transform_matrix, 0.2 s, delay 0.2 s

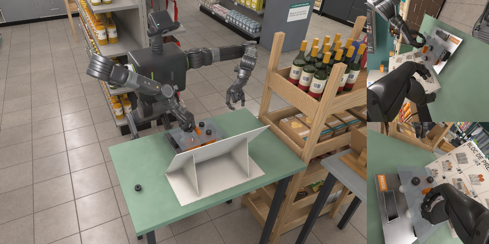R 377 -18 100, 0 0 -100, 75 66 -1, 21, tips 16 30 124, 24 66 125, 6 66 125, -10 43 56, -22 42 51. L 418 256 172, 48 4 -88, 7 99 9, 45, tips 15 -17 124, 24 -76 125, 6 -77 125, -10 -40 66, -21 -39 59. Base. Camera 1319 -509 992, -70 35 -63, 46 89 -1
right matrix: -0.660 0.751 -0.004 0.377 0.751 0.660 -0.003 -0.018 0.001 -0.005 -1.000 0.100; gripper: 0.021; thumb: 0.016 0.030 0.124; index: 0.024 0.066 0.125; middle: 0.006 0.066 0.125; ring: -0.010 0.043 0.056; little: -0.022 0.042 0.051
left matrix: -0.875 0.065 0.480 0.418 0.098 0.994 0.044 0.256 -0.475 0.086 -0.876 0.172; gripper: 0.045; thumb: 0.015 -0.017 0.124; index: 0.024 -0.076 0.125; middle: 0.006 -0.077 0.125; ring: -0.010 -0.040 0.066; little: -0.021 -0.039 0.059
base: 0.000 0.000 0.000

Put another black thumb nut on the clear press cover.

right matrix: 0.131 0.991 -0.005 0.377 0.991 -0.131 -0.001 -0.016 -0.001 -0.005 -1.000 0.101; gripper: 0.006; thumb: 0.017 0.043 0.120; index: 0.022 0.056 0.123; middle: 0.006 0.057 0.122; ring: -0.010 0.042 0.056
left matrix: -0.874 0.065 0.481 0.418 0.098 0.994 0.044 0.258 -0.476 0.086 -0.875 0.172; ring: -0.010 -0.040 0.065
